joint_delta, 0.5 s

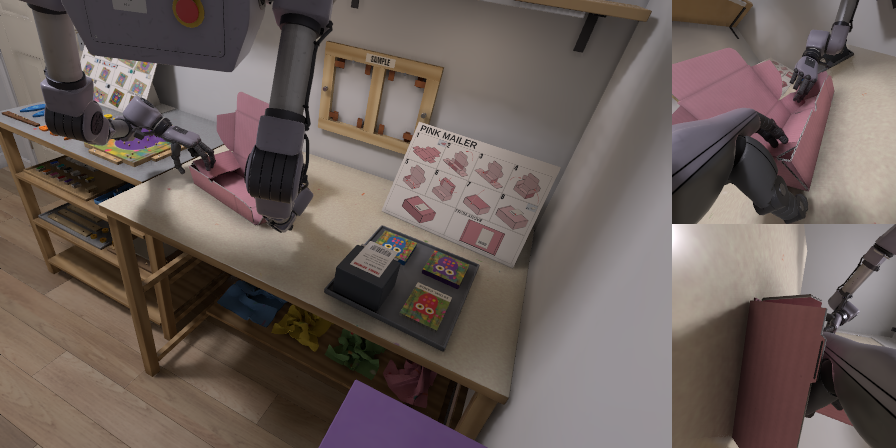R joints -37 -4 84 -67 32 -23, 279 -146 39, 84 -15 -52, 19 98 3, 0, tips 11 39 123, 21 50 125, 5 51 125, -12 43 56, -28 40 51. L joints 4 9 65 -116 85 73, 367 112 57, -6 -30 -95, 0 95 -30, 75, tips 16 -2 123, 24 -89 126, 5 -94 125, -11 -40 66, -27 -38 59. Torso joints 692. Base. Camera -766 -271 676, 82 -6 -56, 1 -99 12

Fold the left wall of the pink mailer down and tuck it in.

R503500493501498499500t509534482i498480490m500485492r500500500l500500500 L593480404411603339499t500501501i500500500m500502500r500499500l500500501 B500500500
